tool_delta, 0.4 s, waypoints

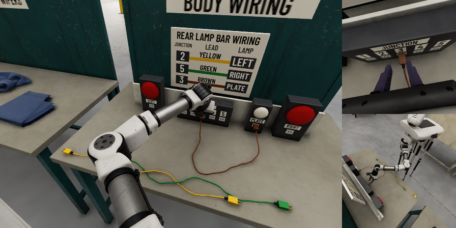R 144 503 647, 15 82 56, 97 -1 -25, 34. Base. Camera 604, 0 62 79, 100 0 0

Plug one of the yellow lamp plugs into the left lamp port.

R437361438526503465512 B500500500
